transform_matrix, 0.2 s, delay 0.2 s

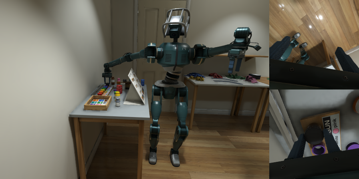R -247 -708 842, 1 -1 -100, -3 100 -1, 43. L 533 270 1161, 0 1 -100, 71 -71 0, 110. Base. Camera 1455 -254 1299, -95 -7 -29, -8 100 2
right matrix: -1.000 -0.029 0.008 -0.247 -0.029 1.000 -0.007 -0.708 -0.008 -0.007 -1.000 0.842; gripper: 0.043
left matrix: 0.709 0.705 0.002 0.533 0.705 -0.709 0.007 0.270 0.006 -0.003 -1.000 1.161; gripper: 0.110
base: 0.000 0.000 0.000

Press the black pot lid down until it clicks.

right matrix: -1.000 -0.029 0.007 -0.247 -0.029 1.000 -0.008 -0.708 -0.007 -0.008 -1.000 0.837; gripper: 0.038
left matrix: 0.709 0.705 0.002 0.533 0.705 -0.709 0.007 0.269 0.006 -0.003 -1.000 1.160
